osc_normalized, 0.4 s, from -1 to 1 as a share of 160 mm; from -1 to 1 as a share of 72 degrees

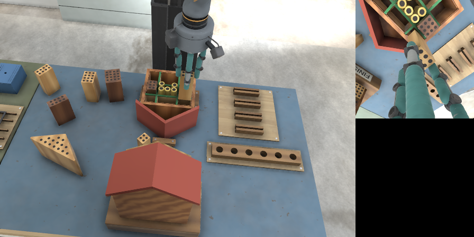R 572 65 1035, 0 0 -100, -100 1 0, 49. Base. Camera 1177 45 1666, -58 0 -81, -8 100 6

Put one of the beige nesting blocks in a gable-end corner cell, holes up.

[-0.002, -0.001, -0.228, 0.000, 0.000, 0.000, 0.38, 0.000, 0.000, 0.000]
